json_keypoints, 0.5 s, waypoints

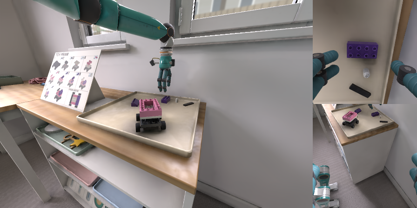R 364 -303 294, 22 82 -52, 97 -23 5, 126, tips 0 -75 146, 12 74 147, -12 74 147. L 634 355 91, 8 2 -100, 97 25 8, 74, tips 0 46 145, 12 -45 146, -12 -45 147. Base. Head 38 22. Camera 172 57 211, 73 57 -37, 62 -79 0
{"right": {"points": [337.4, -402.0, 357.1, 293.1, -286.2, 290.9, 435.0, -320.2, 297.8], "thumb": [0.0, -74.9, 145.6], "index": [11.5, 73.6, 146.7], "middle": [-11.5, 73.6, 146.7]}, "left": {"points": [624.7, 352.9, 211.1, 679.8, 366.5, 95.3, 588.8, 343.1, 87.7], "thumb": [0.0, 46.2, 145.3], "index": [11.5, -45.2, 146.4], "middle": [-11.5, -45.2, 146.6]}, "base": [0.0, 0.0, 0.000], "head": [0.664, 0.384]}

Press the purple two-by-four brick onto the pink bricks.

{"right": {"points": [337.4, -402.0, 357.1, 293.0, -286.3, 291.0, 434.9, -320.3, 297.4]}, "left": {"points": [634.9, 353.9, 179.4, 682.4, 365.9, 59.6, 587.9, 343.3, 59.2], "thumb": [0.0, 46.9, 146.0], "index": [11.5, -46.8, 146.3], "middle": [-11.5, -46.8, 146.5]}, "base": [-0.4, 0.4, 0.000], "head": [0.655, 0.384]}
